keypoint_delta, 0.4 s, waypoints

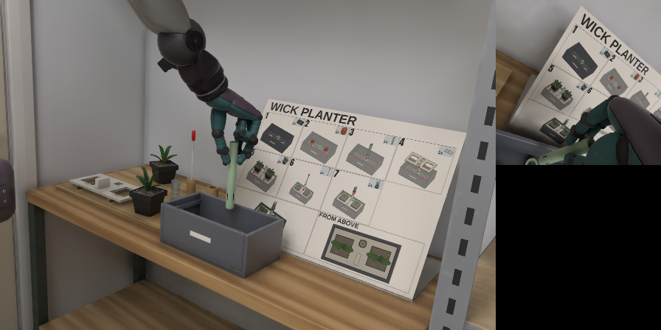R -10 230 892, 6 100 -1, 79 -4 61, 7, tips 16 33 125, 24 55 126, 6 56 126, -10 43 56, -22 41 51. Base. Camera 410, 2 26 96, 100 -7 0

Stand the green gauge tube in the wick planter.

R500536502507499501496500492t499511497i499495498m501494498r500500500l500500500 B500500500
